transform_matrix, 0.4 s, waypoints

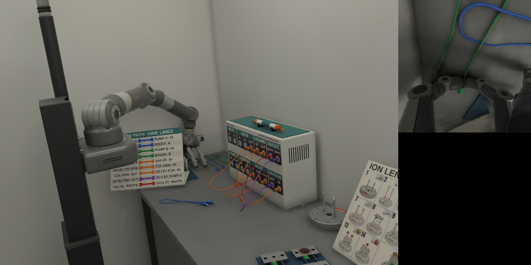R 554 474 5, -17 -7 -98, 18 -98 4, 0, tips 0 -15 158, 30 124 157, 0 8 161, -30 125 157. Base. Camera -117 -1414 689, 36 90 -25, 91 -39 -11
matrix: 0.970 0.175 -0.166 0.554 0.166 -0.984 -0.070 0.474 -0.175 0.041 -0.984 0.005; gripper: 0.000; thumb: 0.000 -0.015 0.158; index: 0.030 0.124 0.157; middle: 0.000 0.008 0.161; ring: -0.030 0.125 0.157
base: 0.000 0.000 0.000

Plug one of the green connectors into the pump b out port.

matrix: 0.971 0.173 -0.167 0.554 0.163 -0.984 -0.070 0.475 -0.176 0.041 -0.984 0.003; thumb: 0.000 -0.012 0.156; index: 0.030 0.116 0.164; middle: 0.000 0.002 0.157; ring: -0.030 0.116 0.164
